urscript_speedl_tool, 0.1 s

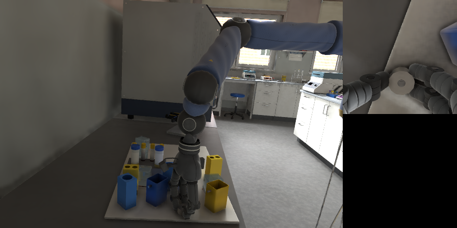R 66 432 626, 0 100 -1, -33 1 94, 23, tips 0 -24 175, 15 22 177, -15 23 177. Base. Camera 463, 2 24 97, 100 -7 0

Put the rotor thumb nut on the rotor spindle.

speedl(in_tool([0.000, -0.001, -0.137, 0.00, 0.00, 0.00]), a=5)
rq_move(240)
set_thumb([0.000, 0.000, 0.000])
set_index([0.000, 0.000, 0.000])
set_middle([0.000, 0.000, 0.000])
set_base([0.000, 0.000, 0.00])
